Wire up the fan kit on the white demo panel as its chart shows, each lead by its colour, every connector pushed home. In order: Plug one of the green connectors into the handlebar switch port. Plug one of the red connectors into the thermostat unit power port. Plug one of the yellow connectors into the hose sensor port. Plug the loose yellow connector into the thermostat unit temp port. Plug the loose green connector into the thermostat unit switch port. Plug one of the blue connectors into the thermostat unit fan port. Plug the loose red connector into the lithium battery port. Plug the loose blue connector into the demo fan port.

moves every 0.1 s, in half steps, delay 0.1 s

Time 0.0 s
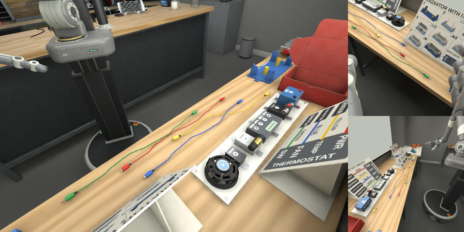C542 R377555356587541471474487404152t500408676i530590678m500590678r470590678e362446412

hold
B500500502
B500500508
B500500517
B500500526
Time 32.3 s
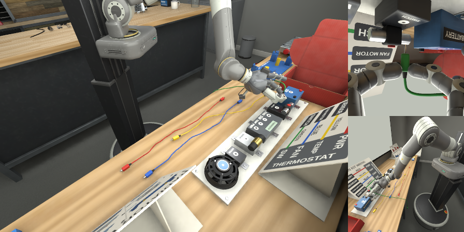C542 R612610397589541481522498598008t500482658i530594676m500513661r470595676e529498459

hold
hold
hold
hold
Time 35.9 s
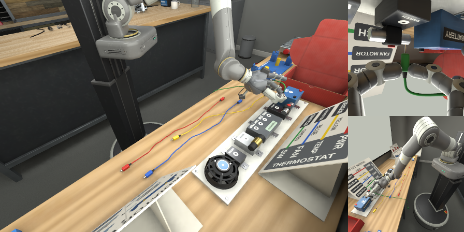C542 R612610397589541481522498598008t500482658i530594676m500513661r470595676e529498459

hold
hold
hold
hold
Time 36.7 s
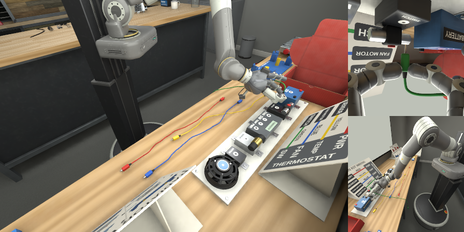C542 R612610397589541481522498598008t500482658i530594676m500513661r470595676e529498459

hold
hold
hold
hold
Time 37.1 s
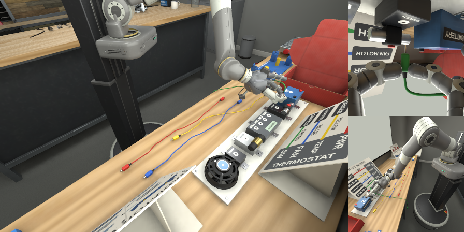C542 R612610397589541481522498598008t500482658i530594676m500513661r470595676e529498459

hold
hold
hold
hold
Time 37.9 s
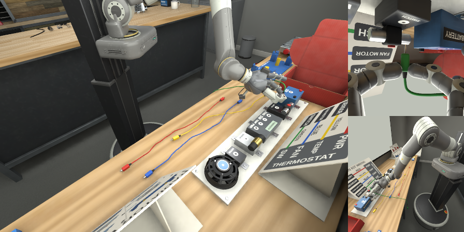C542 R612610397589541481522498598008t500482658i530594676m500513661r470595676e529498459

hold
hold
hold
hold
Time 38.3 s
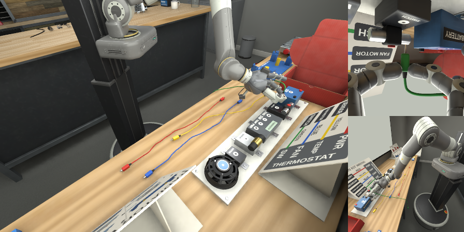C542 R612610397589541481522498598008t500482658i530594676m500513661r470595676e529498459

hold
hold
hold
hold
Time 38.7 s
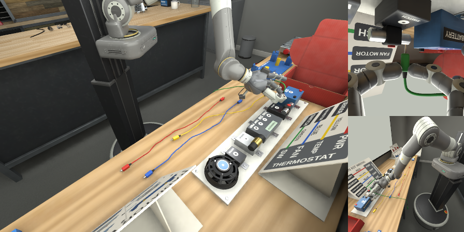C542 R612610397589541481522498598008t500482658i530594676m500513661r470595676e529498459

hold
hold
hold
hold
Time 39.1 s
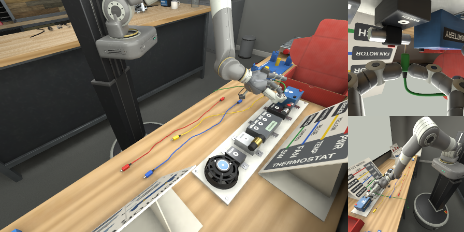C542 R612610397589541481522498598008t500482658i530594676m500513661r470595676e529498459

hold
hold
R499512497
R500522496503500499500t500507497i500502499m500489494r500501499
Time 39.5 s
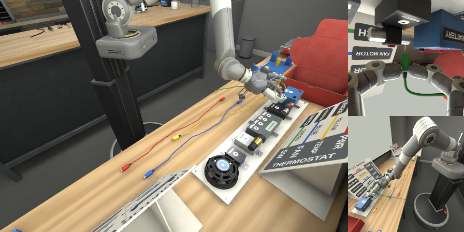C542 R612610397589541481522498598008t500482658i530594676m500513661r470595676e529499458

R500528496t500508496i500502500m500487492
R499526495i500501500
R497520498
R500514500r500499500
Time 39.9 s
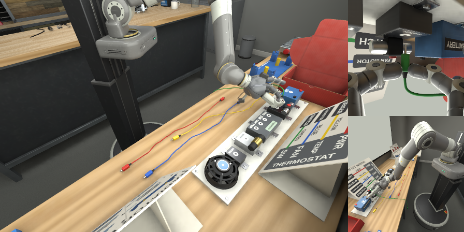C542 R612616395589541481522497598007t500482658i530596676m500513660r470595676e531504456

R502512501
R500512500502500501500
R498510499e503512502
R498508499
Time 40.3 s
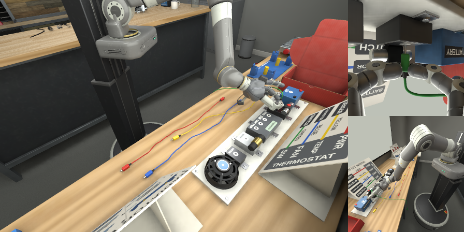C542 R612618395589541481522496597007t500482658i530595676m500513660r470594676e531506456

hold
R502504501t500509495m500484491
Rt500511494m500482489
Rt500512494m500479488
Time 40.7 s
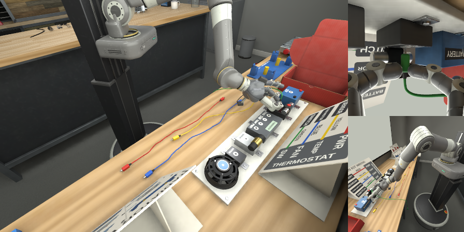C542 R612619395589541482522496597007t500483657i530595676m500513660r470594676e531507457

Rt500514493m500477486
Rt500515492m500475484
Rt500516491i500499500m500474483
hold
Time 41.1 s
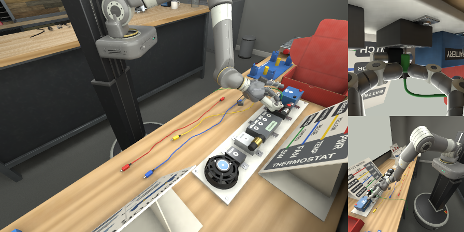C542 R612619395589541481522496597006t500483657i530595676m500513660r470594676e531507457

hold
hold
hold
hold
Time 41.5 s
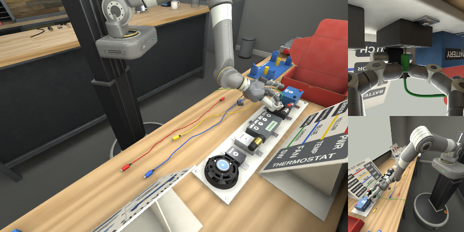C542 R612619395589541481522496597006t500483657i530594676m500513660r470594676e531507457

hold
hold
hold
hold
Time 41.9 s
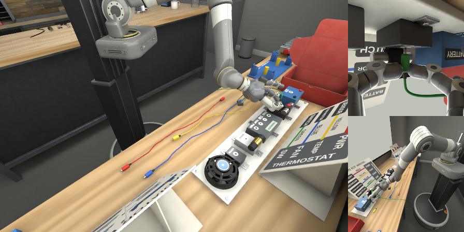C542 R612619395589541481522496597006t500483657i530594676m500513660r470594676e531507457

hold
R500508500
R500512500
R500514500
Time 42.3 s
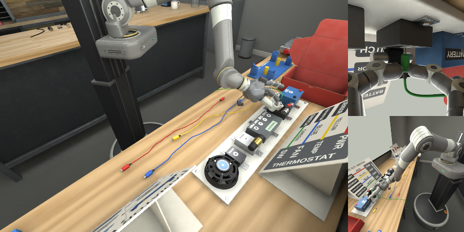C542 R612620395589541481522496597006t500483657i530594676m500513660r470594676e532507456

R502514501
R499516502
R500520500
R500524500
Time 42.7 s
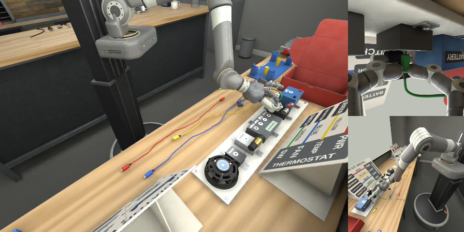C542 R612621395589541481522496597006t500483657i530594676m500513660r470594676e532508456

R500526500
hold
hold
hold
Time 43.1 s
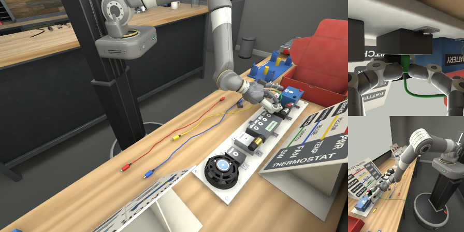C542 R612622395590541481522496597006t500483657i530594676m500513660r470594676e532509456

hold
hold
hold
hold
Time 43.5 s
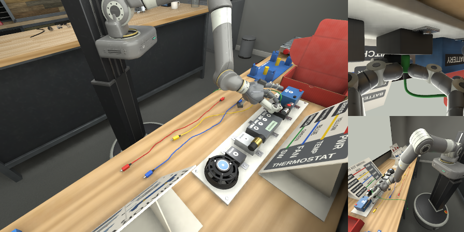C542 R612622395589541481522496597006t500483657i530594676m500513660r470594676e532509456

hold
hold
hold
hold
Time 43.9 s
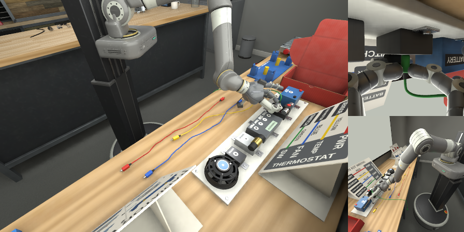C542 R612622395589541481522496597006t500483657i530594676m500513660r470594676e532509456

hold
hold
hold
hold
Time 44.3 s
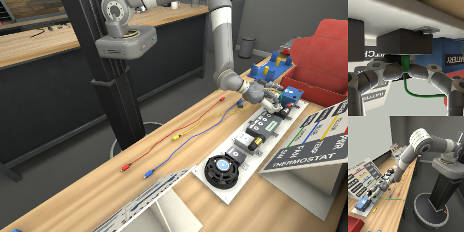C542 R612622395589541481522496597006t500483657i530594676m500513660r470594676e532509456

hold
hold
hold
hold
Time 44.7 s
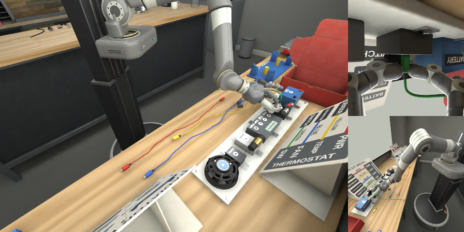C542 R612622395589541481522496597006t500483657i530594676m500513660r470594676e532509456

hold
hold
hold
hold
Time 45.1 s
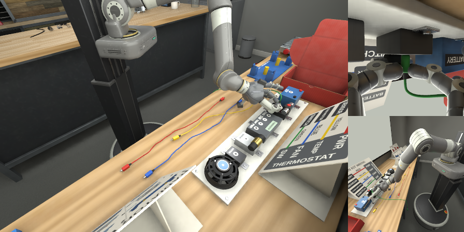C542 R612622395589541481522496597006t500483657i530594676m500513660r470594676e532509456

hold
hold
hold
hold
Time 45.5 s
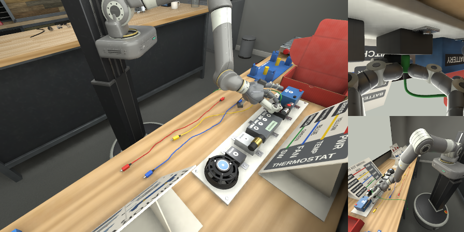C542 R612622395589541481522496597006t500483657i530594676m500513660r470594676e532509456

hold
hold
hold
hold
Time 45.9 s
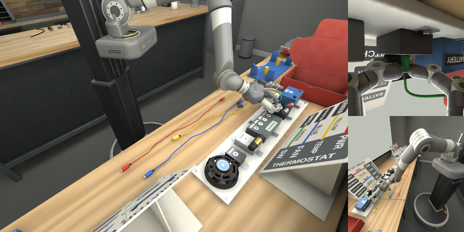C542 R612622395589541481522496597006t500483657i530594676m500513660r470594676e532509456

hold
hold
hold
hold
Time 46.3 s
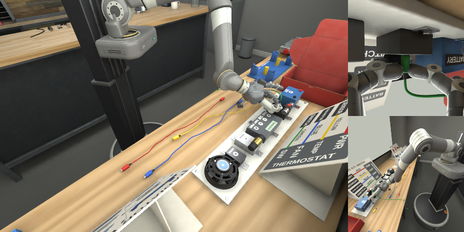C542 R612622395589541481522496597006t500483657i530594676m500513660r470594676e532509456

hold
hold
hold
hold
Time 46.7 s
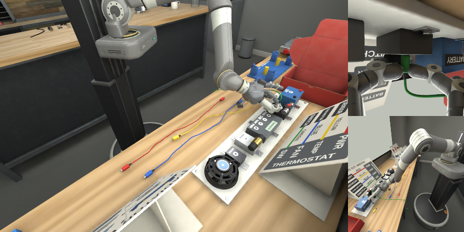C542 R612622395589541481522496597006t500483657i530594676m500513660r470594676e532509456

hold
hold
hold
hold
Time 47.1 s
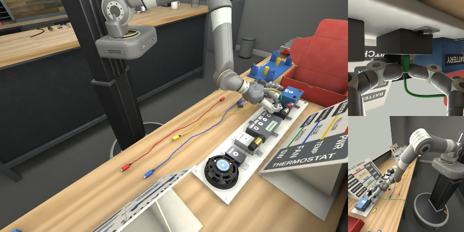C542 R612622395589541481522496597006t500483657i530594676m500513660r470594676e532509456

R500512500
R500506500
R500500500500500500500
R500496500
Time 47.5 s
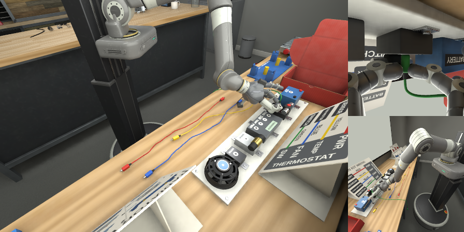C542 R612622395589541481522496597006t500483657i530594676m500513660r470594676e532508456

R500496500
R500496500t500513493i500499501m500478487r500499501
hold
R500496500t500514492m500476485r500500501
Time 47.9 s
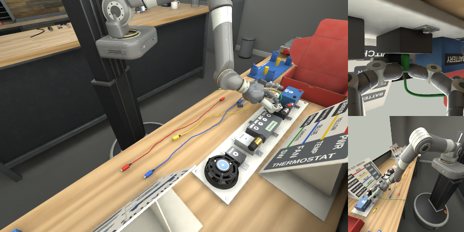C542 R612621395589541481522496597006t500483657i530594676m500513660r470594676e532508456

Rt500516491i500501500m500474482
hold
hold
hold
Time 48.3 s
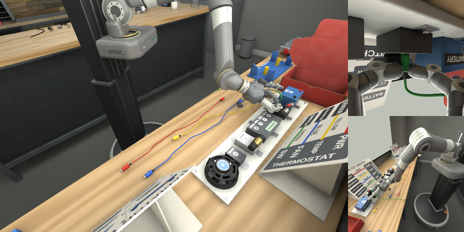C542 R612621395589541481522496597006t500483657i530595677m500513660r470594677e532508456

hold
hold
hold
hold
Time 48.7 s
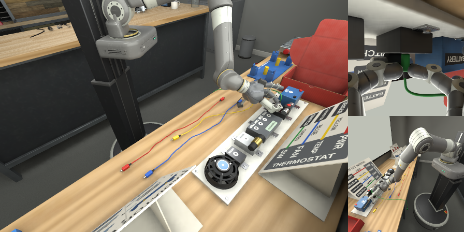C542 R612621395589541481522496597006t500483657i530595676m500513660r470594677e532508456

hold
hold
hold
hold
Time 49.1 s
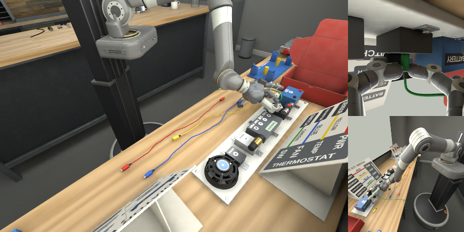C542 R612621395589541481522496597006t500483657i530595676m500513660r470594677e532508456

hold
hold
hold
Rt500514492i500502499m500476484r500502498
R500498500t500507495i500513493m500487491r500513493
